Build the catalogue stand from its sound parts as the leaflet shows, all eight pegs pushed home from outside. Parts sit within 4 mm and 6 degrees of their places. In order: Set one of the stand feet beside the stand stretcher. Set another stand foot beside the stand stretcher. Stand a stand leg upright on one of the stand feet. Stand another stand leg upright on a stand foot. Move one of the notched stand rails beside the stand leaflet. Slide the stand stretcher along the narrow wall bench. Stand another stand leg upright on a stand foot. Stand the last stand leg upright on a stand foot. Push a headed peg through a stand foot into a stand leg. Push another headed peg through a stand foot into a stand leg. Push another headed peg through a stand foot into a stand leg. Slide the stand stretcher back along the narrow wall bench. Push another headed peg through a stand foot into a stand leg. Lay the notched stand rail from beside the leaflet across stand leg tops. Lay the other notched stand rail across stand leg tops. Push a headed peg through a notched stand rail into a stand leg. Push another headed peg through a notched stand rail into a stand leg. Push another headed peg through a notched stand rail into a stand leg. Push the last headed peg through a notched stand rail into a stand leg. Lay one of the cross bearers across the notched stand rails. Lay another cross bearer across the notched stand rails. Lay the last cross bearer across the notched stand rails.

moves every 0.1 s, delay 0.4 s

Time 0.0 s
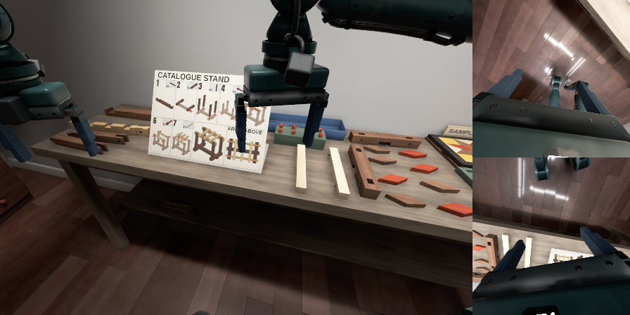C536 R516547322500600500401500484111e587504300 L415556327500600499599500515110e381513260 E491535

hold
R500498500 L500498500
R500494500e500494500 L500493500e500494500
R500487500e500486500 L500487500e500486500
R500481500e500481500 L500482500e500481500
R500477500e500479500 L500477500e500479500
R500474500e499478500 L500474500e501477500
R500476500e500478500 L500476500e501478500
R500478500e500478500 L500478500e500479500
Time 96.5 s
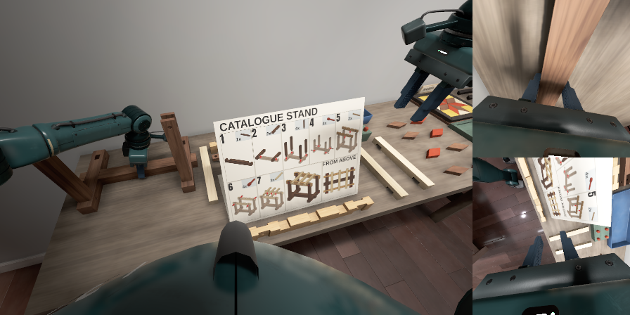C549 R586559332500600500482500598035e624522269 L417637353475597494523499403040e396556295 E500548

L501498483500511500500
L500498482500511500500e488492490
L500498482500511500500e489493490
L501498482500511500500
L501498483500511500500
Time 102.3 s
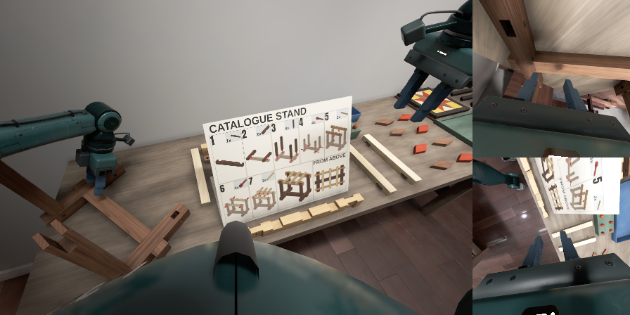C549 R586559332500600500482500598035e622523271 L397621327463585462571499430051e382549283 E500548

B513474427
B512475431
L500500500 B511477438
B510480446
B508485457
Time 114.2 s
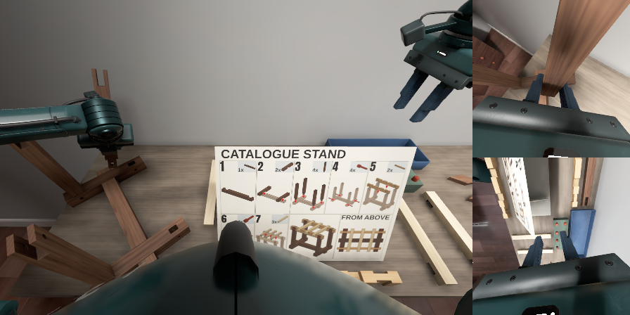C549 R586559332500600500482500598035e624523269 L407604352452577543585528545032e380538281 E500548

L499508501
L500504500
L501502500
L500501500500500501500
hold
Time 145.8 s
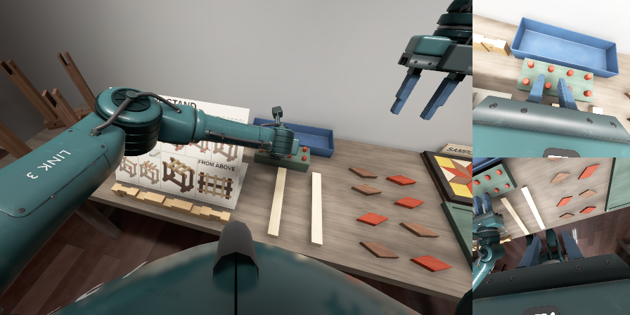C549 R585559330491597476594500467043e619515274 L534618367519571567596500473027e458548310 E500548

L500504500
L500508500
L499513500
L500516500
L500514500
L500509499
L499505500
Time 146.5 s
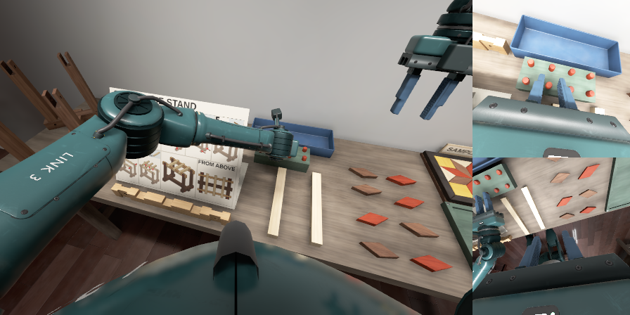C549 R585559330491597476594500467043e619515274 L534621367519571567596500473027e458549310 E500548

L500502500
L500501500
hold
hold
L500500500500500500473
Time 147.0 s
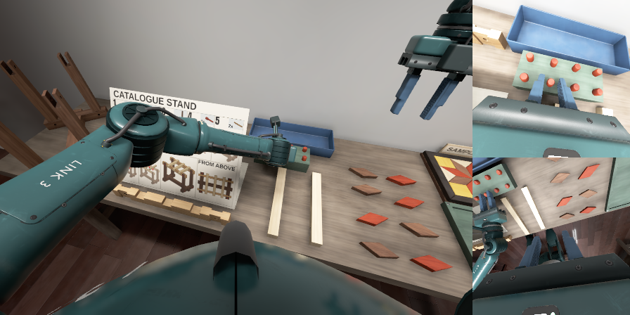C549 R585559330491597476594500467043e619515274 L534626367519571567596500473027e459554309 E500548

hold
hold
hold
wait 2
L500498500
L500495500
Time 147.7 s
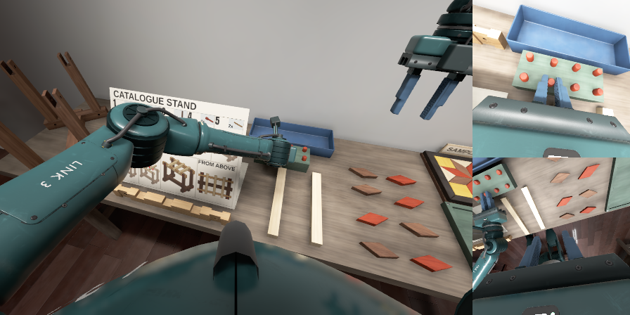C549 R585559330491597476594500467043e619515274 L534626367519571567596500473014e459554309 E500548

L499490501e499491502
L499485500e498487503
L500479499e495484503
L501474499
L502471496500501501500
L503468489500502502500
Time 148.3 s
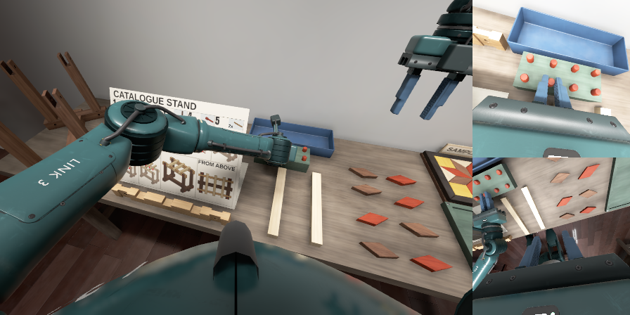C549 R585559330491597476594500467043e619515274 L534625367519571567596500473013e459552309 E500548

Re500501500 L503467481500505505500e496473502
L504466471501508507500e498470501
L499468464501510510500e494467499
L491470460501511513500
L480475459500513515500
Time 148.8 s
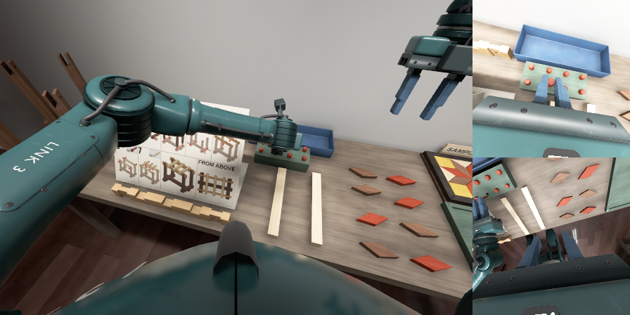C549 R585559330491597476594500467043e619515274 L535610365519572567596501472013e456543311 E500548

L471479460500515517500
L462485463499515518500e475468495
L455491468498515520500e472469493
L449496473496516521500e470474491
L445501477494516522500e466479490
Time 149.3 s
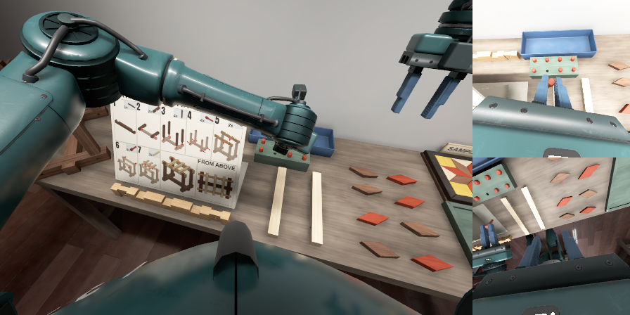C549 R585558330491597476594500467043e618515274 L531592346518574565586520453013e451524310 E500548

L444504482491516522500e465483489
L443507486489516523500
L444509491487516523500
L445511495485516522500
L445513499483516520500
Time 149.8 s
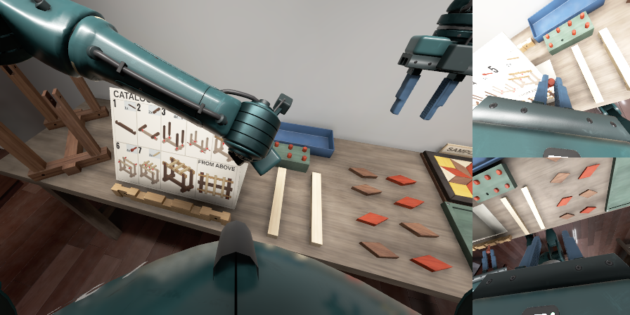C549 R585559330491597476594500467043e619515274 L509588330510581558560542432013e434510306 E500548

L445514502482516519500e473502491
L445515504481516517500e476504491
L445516505482516515500e476508492
L457513504486513511500e482507494
L479506502494507506500e493503498
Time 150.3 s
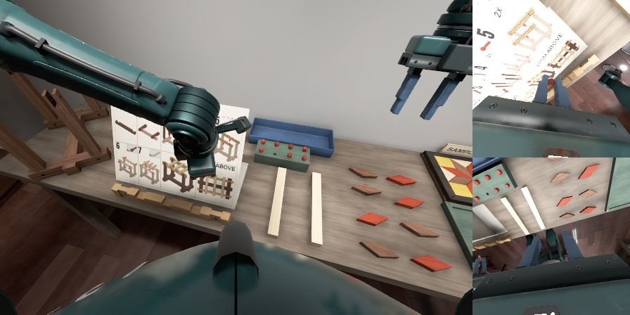C549 R585559330491597476594500467043e619515274 L476593325488593536513537408013e416507300 E500548

L496501501499502502500
hold
L501500500
L488503502497504502500e489510498
L465510504492510506500e474523493
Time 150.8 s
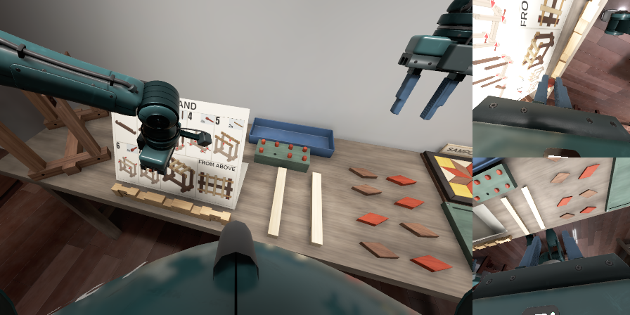C549 R585559330491597476594500467043e619515274 L453599326473595515485511402013e406509297 E500548

L448515506490514508500e465529487
L444516506491516508500e464528482
L445516505494516507500e465527478
L446515504498515506500e466525473
L445515504500514505500e466524467
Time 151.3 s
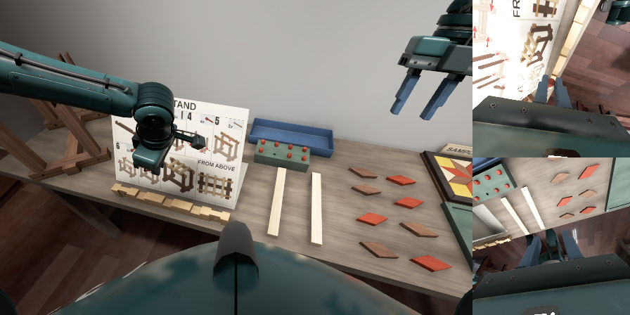C549 R585559330491597476594500467043e618515274 L446601327469594512476505403013e400514296 E500548

L446516504502514505500e468524463
L445516503504514505500e472522461
L445516503505514504500e475516458
L447517503506514504500e478517457
L447518503507514504500
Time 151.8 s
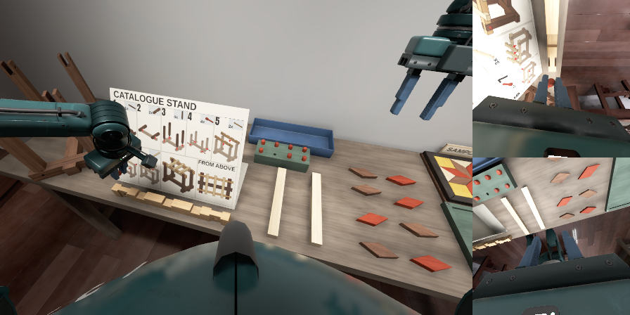C549 R585559330491597476594500467043e619515274 L416610330462592513450492414013e381529282 E500548

L448518502507513503500
L448519502508513503500
L449519503509513503500
L448520503509512503500
L450520502508512503500
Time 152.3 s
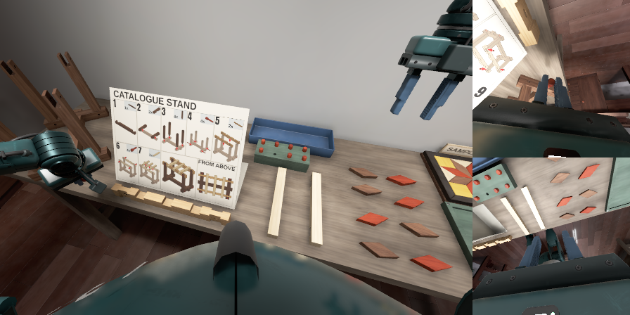C549 R585559330491597476594500467043e619515274 L386619332461586531430494429013e368539259 E500548

L451520503508511504500
L458517505508510503500
L467513505506508502500
L479508505504504501500
L490504504502502500500
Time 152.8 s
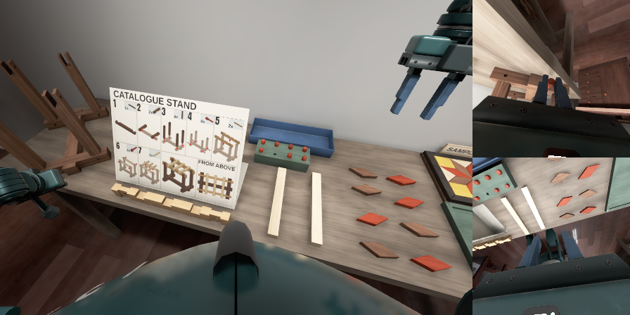C549 R585559330491597476594500467043e619515274 L357630333466578552415498447013e365542245 E500548

L497501503
hold
L500500502
L500500501
hold
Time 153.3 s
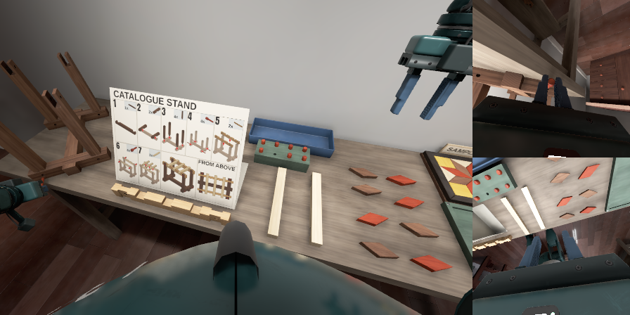C549 R585559330491597476594500467043e619515274 L342636334470572563409500458013e365544247 E500548

hold
L498499503501500500509
L497499506
L498500506
L499500504
L499500502
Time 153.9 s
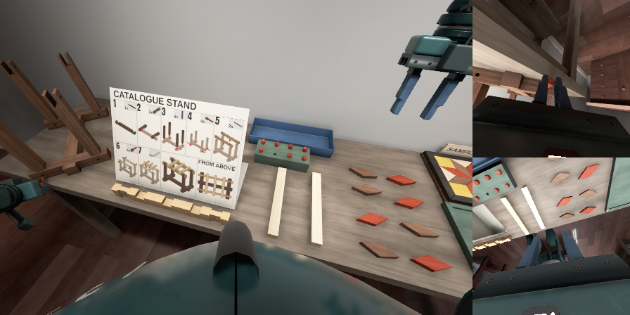C549 R585559330491597476594500467043e619515274 L342636335470572563409500458013e365544247 E500548

L499500502
L498500503
L498500504
hold
hold
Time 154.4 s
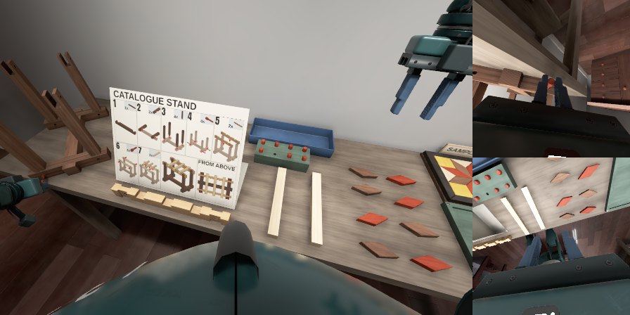C549 R585559330491597476594500467043e619515274 L341636338470571564409500458014e366544249 E500548

hold
L497500505
L495500511499500500500
L495500513
L495500512
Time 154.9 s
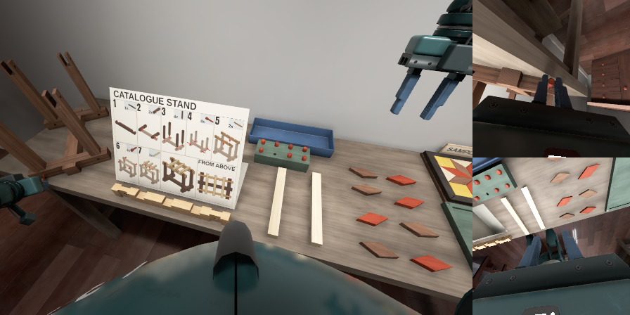C549 R585559330491597476594500467043e619515274 L340636339470571564409500458014e366545251 E500548

L495500511e503504510
L495500510e503504510
L496500509e503502509
L497500507e503500507
Le501501503
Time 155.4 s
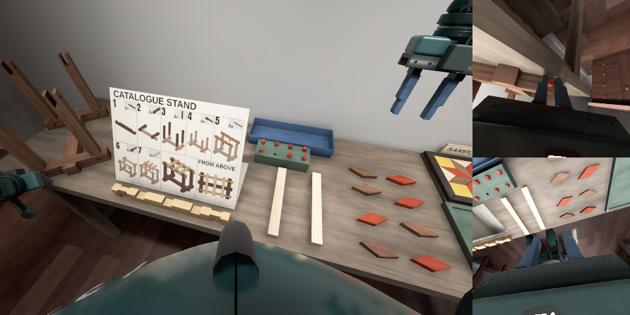C549 R585559330491597476594500467043e619515274 L338636344470572563409500458014e367545256 E500548

hold
hold
hold
L499500502500500500513
hold
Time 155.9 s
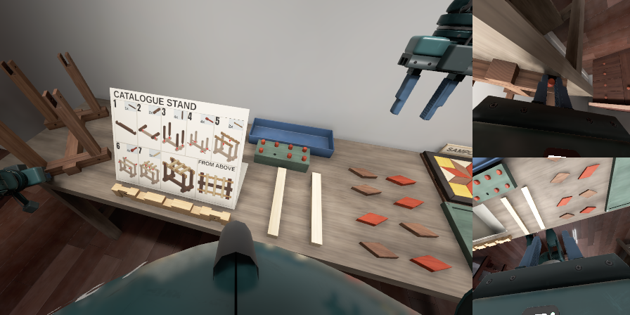C549 R585559330491597476594500467043e618515274 L336636347470572563409500458014e368546260 E500548

hold
hold
L500498501
L501497499
L503496494
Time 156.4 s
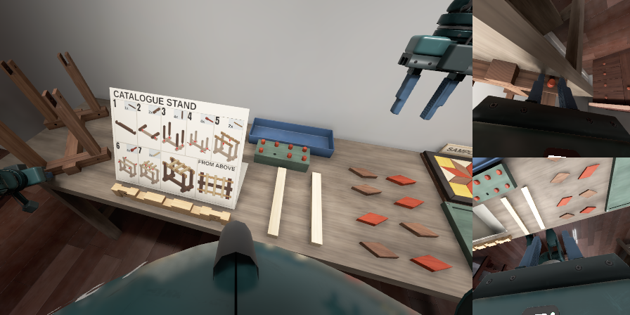C549 R585559330491597476594500467043e619515274 L336636347470572563409500458027e369546260 E500548

L505493488500500500500
L510489484e493496474
L517486483498499500500e493496471
L526484485496496499500
L537483491495494499500
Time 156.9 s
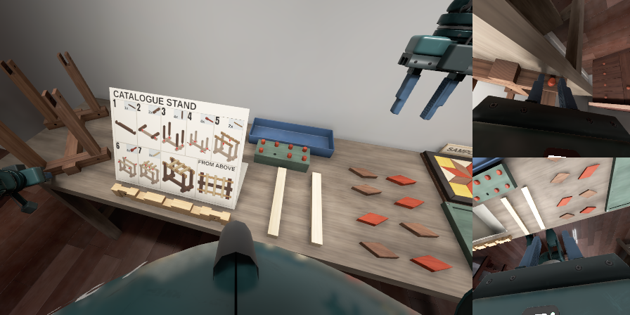C549 R585559330491597476594500467043e619515274 L337635346470572563409500458027e368545258 E500548

L545485495494492498500
L551487498494490497500
L554489498495488495500
L554490498497486492500
L554490498499484490500
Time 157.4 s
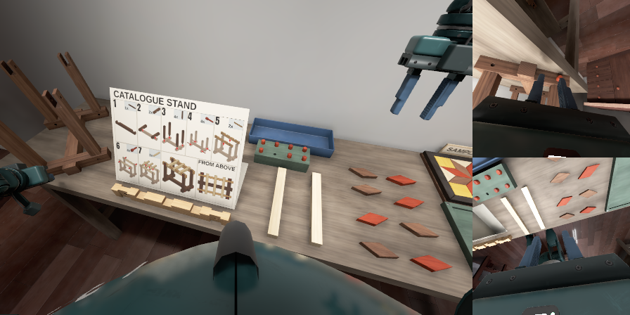C549 R585559330491597476594500467043e619515274 L351627339467576557412498452027e365542246 E500548

L554490498500483489500e505495525
L554490497502482488500
L554490496503481487500
L555490494504480485500
L555489494505479484500
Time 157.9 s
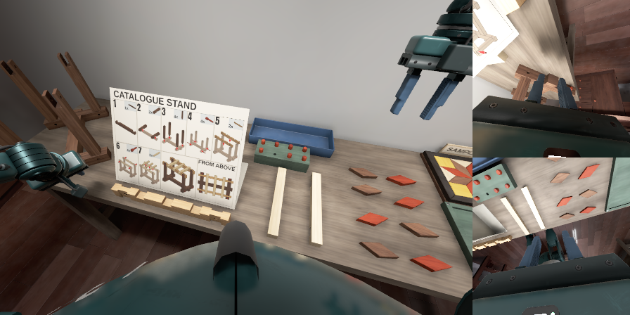C549 R585559330491597476594500467043e619515274 L380621337465583543428505431027e366542253 E500548

L557488494506478482500
L557487493507479481500
L557486492507479481500e511498522
L555486492506480481500
L542489494505485485500
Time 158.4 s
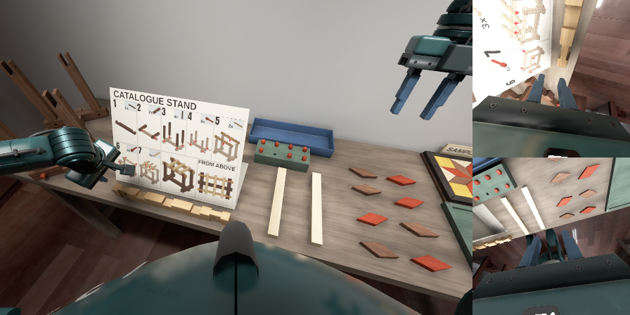C549 R585559330491597476594500467043e619515274 L407615335472588538458524413027e370541265 E500548

L520495497502493492500
L504499500
hold
hold
hold
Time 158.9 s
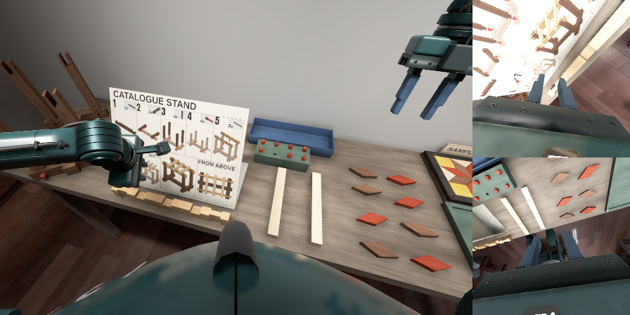C549 R585559330491597476594500467043e618515274 L436608330488590541504542409027e376541276 E500548

L522494497503493492500
L545488493505486484500
L554486492505484481500
L554487492504485481500
L554487493504486482500e527507528
L555488494503487484500e532506531
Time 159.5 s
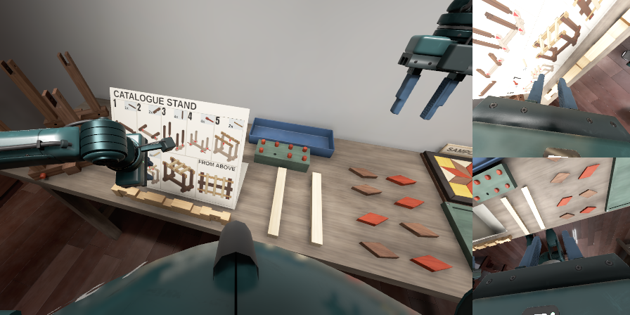C549 R585559330491597476594500467043e619515274 L443606330493590543514543411027e378542278 E500548

L556489495503488485500e539507532
L557490496503489486500
L557492500503490488500
L557495504503490489500
L557499508503489489500
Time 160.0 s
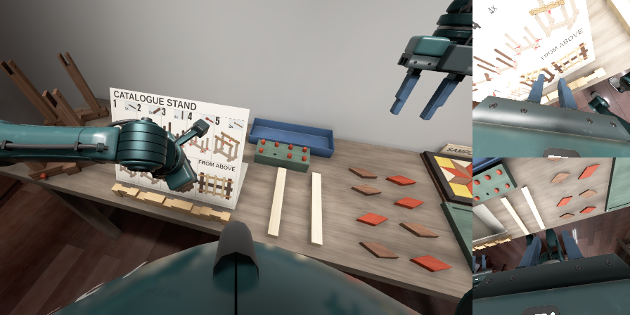C549 R585559330491597476594500467043e619515274 L473599326509587549551539423027e391546293 E500548

L557502513503489490500e552512515
L553506519502490490500e550511509
L549510524502490490500e544513504
L545514529502489490500e541516500
L541516533502489491500e538513498
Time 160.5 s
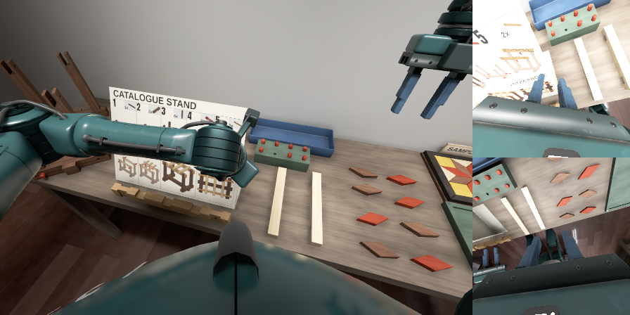C549 R585558330491597476594500467043e618515274 L504596327516581556573529438027e418552307 E500548

L539519538502490490500
L535521540502490489500
L531524541502490489500
L527524539502491490500
L520522532501493492500
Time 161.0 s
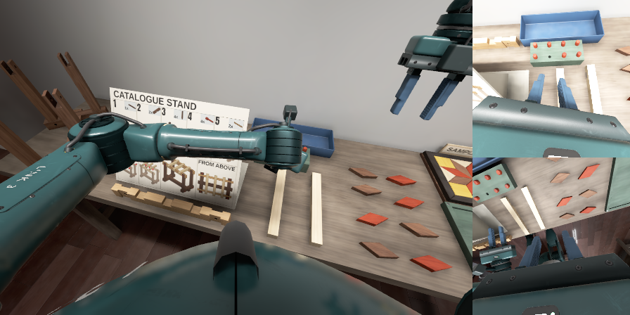C549 R585559330491597476594500467043e619515274 L530603342517576562588516456027e443560309 E500548

L512519523501495495500
L506514514501498497500
L501509506
L498504503
hold
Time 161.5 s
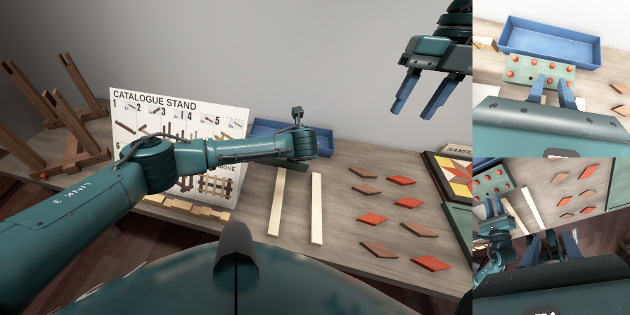C549 R585559330491597476594500467043e618515274 L545615361519572567596501472027e462567304 E500548

hold
hold
hold
L500500500
L500503500
L500506500e502499500
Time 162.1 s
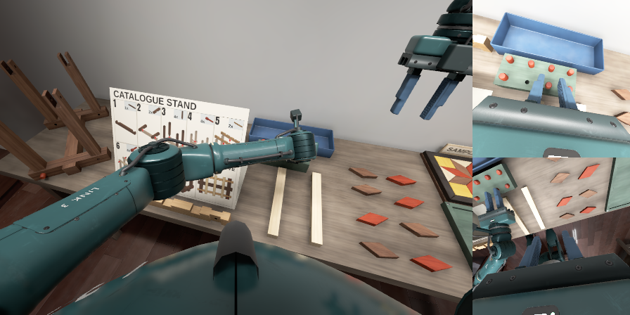C549 R585559330491597476594500467043e619515274 L546618364520571567596500473027e465569302 E500548

L500511500
L500515500
L500516500
L501511500
L500506500
L500504500500499500500
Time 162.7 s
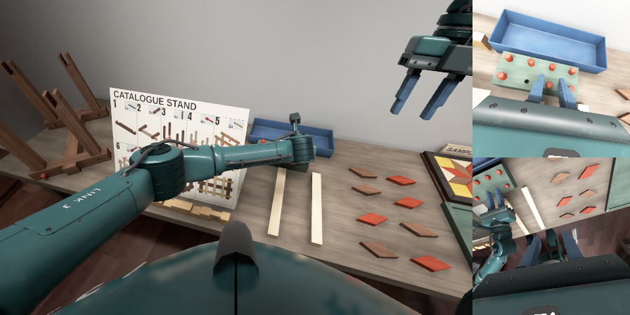C549 R585559330491597476594500467043e619515274 L546622364520571567596500473027e465569302 E500548

hold
hold
hold
hold
L499500500500500500473
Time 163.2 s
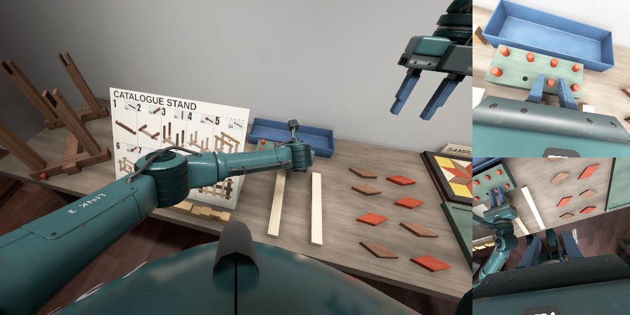C549 R585559330491597476594500467043e619515274 L546627364519571568596500473027e467572300 E500548

hold
L500500500
hold
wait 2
L500498500
L500495500
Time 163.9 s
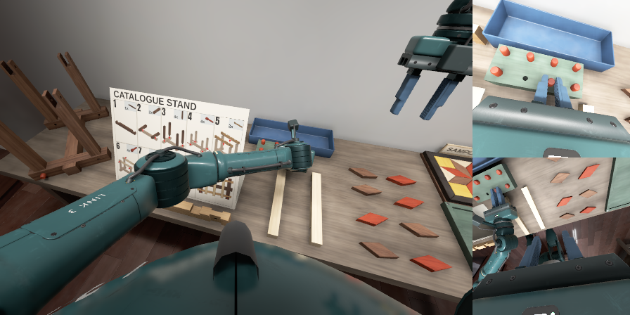C549 R585559330491597476594500467043e619515274 L546627364519571568596500473014e467572300 E500548

L500490500
L500484500
L500478500
L499474499
L498471495500502502500e492485509
L495468488500504505500e489482511
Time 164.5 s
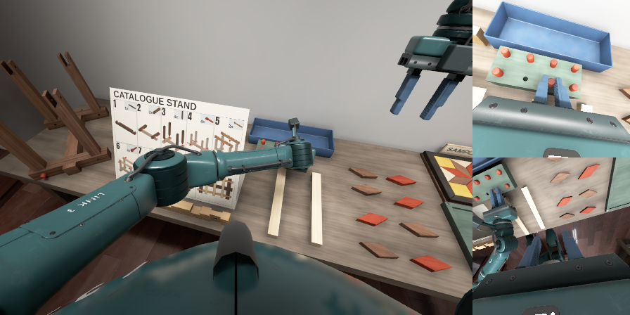C549 R585559330491597476594500467043e619515274 L546624364519571568596500473013e466571301 E500548

L489468479499506509500e486482511
L483469469499508513500e483481510
L477473462499512517500
L471479459499514520500
L466485460499515522500
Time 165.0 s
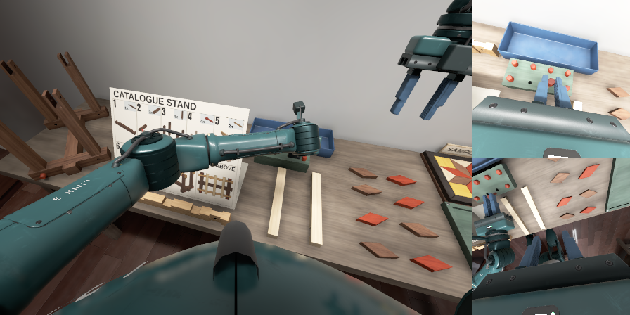C549 R585559330491597476594500467043e619515274 L545609361519572567595503470013e462564305 E500548

L462491462498516523500
L458497465497517523500e476483505
L454501468496518523500e472482504
L451505472496518522500e467485502
L448508477495519522500
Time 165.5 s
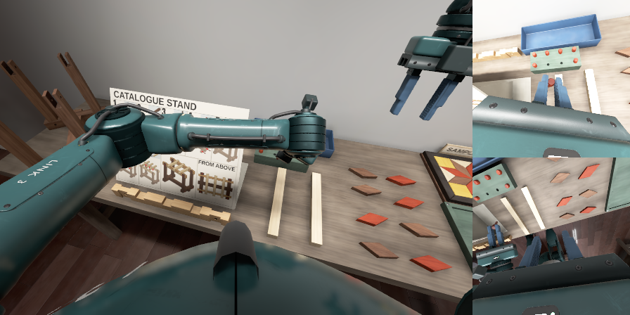C549 R585559330491597476594500467043e619515274 L531596341510577563581531449013e450555310 E500548

L447510483494519521500
L445511489494518520500
L443512494493517520500
L442512498493517519500e454485487
L441513502493518517500
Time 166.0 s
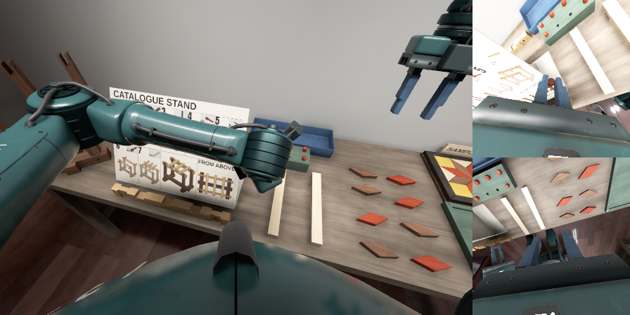C549 R585559330491597476594500467043e619515274 L506596325499582557541553425013e434546312 E500548

L442513504493517515500
L443512506494516515500
L444512508495516514500
L443512509495515514500e459492468
L442512509495516513500e463491465
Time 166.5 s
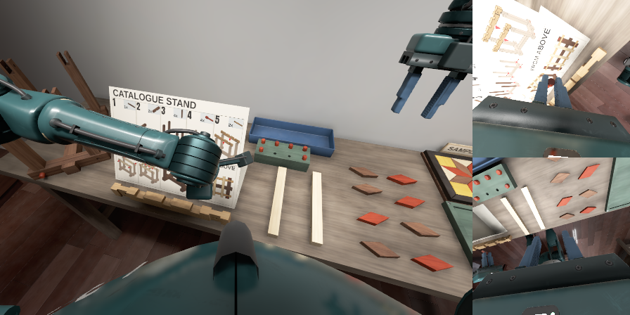C549 R585558330491597476594500467043e618515274 L475601323488586550494550413013e409539305 E500548

L442512509496516513500
L441512510497516513500
L442512511498515512500
L442514511499515512500e475509459
L443516513500515513500e479512463
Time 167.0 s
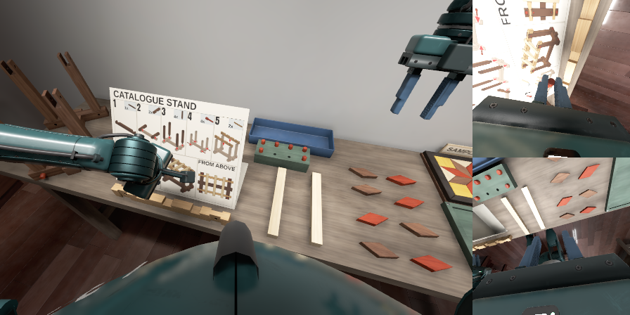C549 R585559330491597476594500467043e619515274 L444609327480587546457534417013e385536288 E500548

Re500500500 L446517515501515512500e486512469
L449520519501514512500e491509478
L452523522502513512500e496509488
L457525524503512511500e500511498
L462527527504511509500
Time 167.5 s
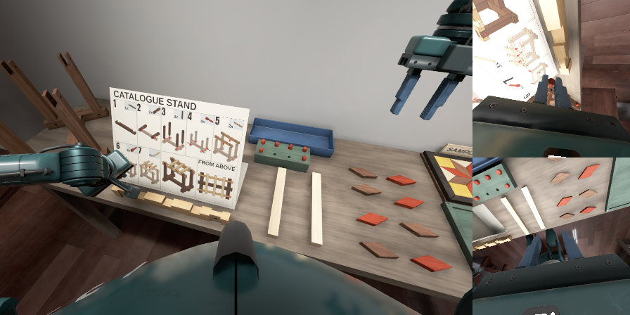C549 R585559330491597476594500467043e619515274 L412617333474583550428518433013e371538267 E500548

L470526527503509508500
L479521523503507506500
L488513517502504503500
L494506510
L499502505
